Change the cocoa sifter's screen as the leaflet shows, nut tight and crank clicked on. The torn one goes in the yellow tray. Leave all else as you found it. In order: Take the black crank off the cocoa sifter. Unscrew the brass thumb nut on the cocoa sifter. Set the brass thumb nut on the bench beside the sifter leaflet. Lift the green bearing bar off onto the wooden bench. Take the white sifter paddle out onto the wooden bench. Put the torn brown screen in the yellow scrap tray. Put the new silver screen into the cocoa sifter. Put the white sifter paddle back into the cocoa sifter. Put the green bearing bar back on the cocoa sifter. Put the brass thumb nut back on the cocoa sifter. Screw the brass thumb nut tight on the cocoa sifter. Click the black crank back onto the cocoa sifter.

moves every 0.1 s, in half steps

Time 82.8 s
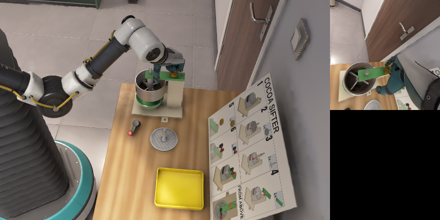C553 R503683426500600501570499571048t515505624i513591625m506543574r490540566l479539559e421671388

R467500492498524498500i490492499
R463498474
R473496459
R492496451i496481501
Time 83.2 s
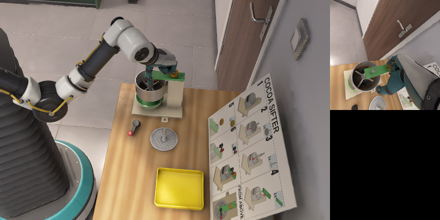C553 R497683424501600501573498568051t515504624i514598624m506543574r490540566l479539559e415676388

R518498450496506500500i496480501
R539500455i494481500
R543500491i499500499
R532498518i501508500
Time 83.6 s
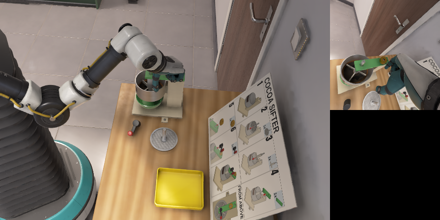C553 R504683417500600500575500566043t515504624i513581625m506543574r490540566l479539559e419673383

R513494539i502509500
R493494545i502506500
R476494537i502504500
R461496527i504500500
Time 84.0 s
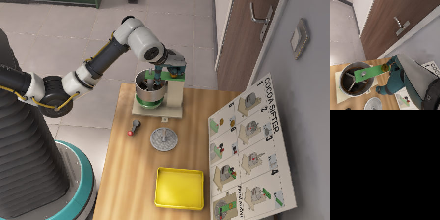C553 R504683425501600500576500565050t515504624i513596624m506543574r490540566l479539559e419672390

R454496503i504495501
R458496485i503491501
R476498467i501489501
R495498456i500489501
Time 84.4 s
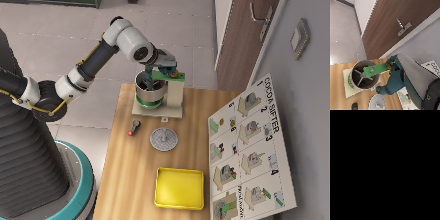C553 R497682422501600500575499566047t515504624i519590625m506543574r490540566l479539559e415676388

R517498460i499492501
R533498474i497497500
R534498500i498502500
R529496521i498505500
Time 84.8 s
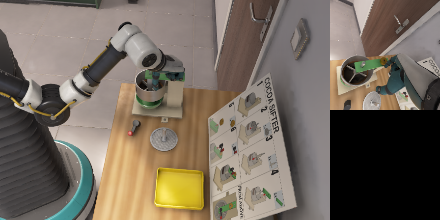C553 R504683418500600500576500566044t515504624i516582626m506543574r490540566l479539559e419673384

R512494535i499506500
R497496543i500509499
R479496541i502509499
R462496535i504505500
